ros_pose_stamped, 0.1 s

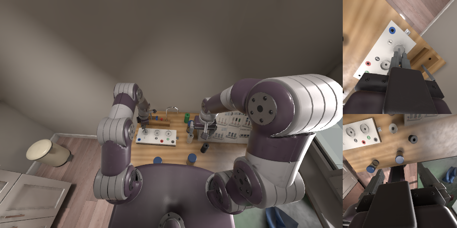R 325 -131 362, 0 0 -100, 0 -100 0, 94. L 466 250 142, -10 18 -98, 87 49 0, 10. Base. Camera 16 5 938, 59 4 -81, 7 -100 0
right_pose: {position: {x: 0.3249, y: -0.1308, z: 0.3616}, orientation: {x: 1.000, y: 0.000, z: -0.001, w: 0.000}}
right_gripper: {position: 0.0940}
left_pose: {position: {x: 0.4660, y: 0.2505, z: 0.1416}, orientation: {x: -0.500, y: -0.859, z: -0.054, w: 0.091}}
left_gripper: {position: 0.0100}
base: {forward: 0.0000, left: 0.0000, turn_left: 0.000}

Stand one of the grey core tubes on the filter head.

right_pose: {position: {x: 0.3251, y: -0.1308, z: 0.3615}, orientation: {x: 1.000, y: 0.000, z: -0.001, w: 0.000}}
left_pose: {position: {x: 0.4660, y: 0.2506, z: 0.1366}, orientation: {x: -0.501, y: -0.859, z: -0.055, w: 0.090}}
left_gripper: {position: 0.0000}
base: {forward: -0.0001, left: 0.0000, turn_left: 0.000}
